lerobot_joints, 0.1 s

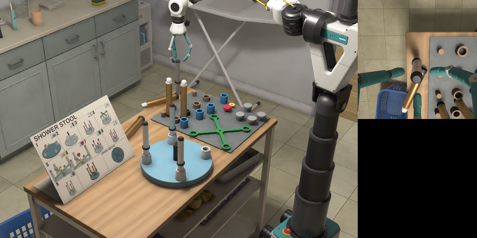R joints 69 112 -109 53 -59 66 43, 69 -867 216, 0 0 -100, 34 94 0, 52, tips 0 -33 199, 28 16 200, -28 16 200. Torso joints 541. Base. Camera 1700 924 1383, -57 -62 -54, -74 67 0
{"j1.pos": 69.3, "j2.pos": 112.5, "j3.pos": -108.6, "j4.pos": 53.5, "j5.pos": -59.1, "j6.pos": 65.7, "j7.pos": 42.6, "grip.pos": 30, "thumb_x.pos": 0.0, "thumb_y.pos": -32.9, "thumb_z.pos": 199.4, "index_x.pos": 28.4, "index_y.pos": 16.2, "index_z.pos": 199.7, "middle_x.pos": -27.7, "middle_y.pos": 16.1, "middle_z.pos": 199.6, "t1.pos": 541.1, "forward.pos": 0.0, "left.pos": 0.0, "turn_left.pos": 0.0}

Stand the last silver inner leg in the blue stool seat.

{"j1.pos": 71.8, "j2.pos": 110.6, "j3.pos": -114.9, "j4.pos": 52.1, "j5.pos": -56.3, "j6.pos": 62.5, "j7.pos": 41.4, "grip.pos": 30, "thumb_x.pos": 0.0, "thumb_y.pos": -32.8, "thumb_z.pos": 199.3, "index_x.pos": 28.7, "index_y.pos": 16.3, "index_z.pos": 199.7, "middle_x.pos": -27.8, "middle_y.pos": 16.8, "middle_z.pos": 199.6, "t1.pos": 541.1, "forward.pos": 0.1, "left.pos": 0.0, "turn_left.pos": 0.0}
